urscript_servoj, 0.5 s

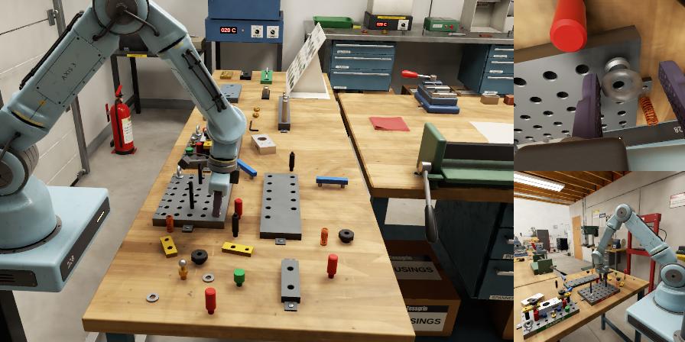R joints -14 36 3 114 -18 43 9, 487 119 40, -10 -7 -99, 4 -100 7, 47. Torso joints 568. Base. Camera 617 -812 600, -4 89 -45, 100 5 2
servoj([-0.2462, 0.6333, 0.0553, 1.9841, -0.3104, 0.7538, 0.1551])
rq_move(88)
set_torso([0.568])
set_base([0.000, 0.000, 0.0000])

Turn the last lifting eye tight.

servoj([-0.1687, 0.6089, 0.0757, 2.0414, -0.2301, 0.5625, 0.1802])
set_base([0.000, 0.000, -0.0002])
